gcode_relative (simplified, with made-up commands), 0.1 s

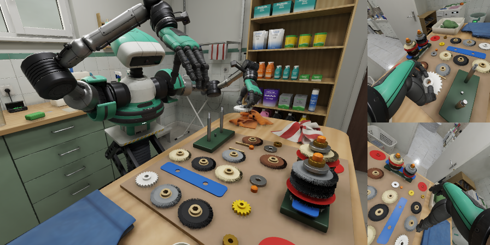R 525 -127 347, 0 0 -100, 100 0 0, 96, tips 15 -12 123, 21 106 124, 4 106 125, -13 107 122, -28 104 102. L 490 265 181, -21 -35 -91, -85 52 -1, 15, tips 18 -26 107, 17 -66 108, 6 -45 63, -10 -42 56, -22 -42 51. Base. Camera 859 -481 413, -66 66 -35, 71 70 -3

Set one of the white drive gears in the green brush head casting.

T2 G91 G1 X-14.2 Y-2.1 Z8.1 A0.2 B0.1 C-2.2 S0.0
